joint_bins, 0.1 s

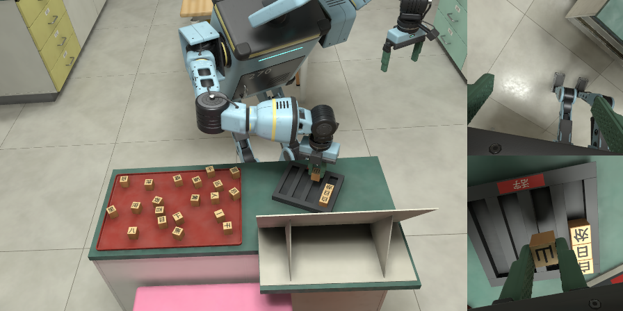R joints 127 20 -96 85 -86 87 -69, 560 -75 91, -1 -1 -100, 72 69 -2, 25. L joints 16 129 34 117 128 -83 42, 413 312 281, 0 0 -100, 0 -100 0, 110. Torso joints 311. Base. Camera 1286 -592 1056, -67 23 -71, 40 91 -8

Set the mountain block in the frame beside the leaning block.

126 119 129 117 128 128 128 0 128 128 128 128 128 128 128 255 128 128 128 128
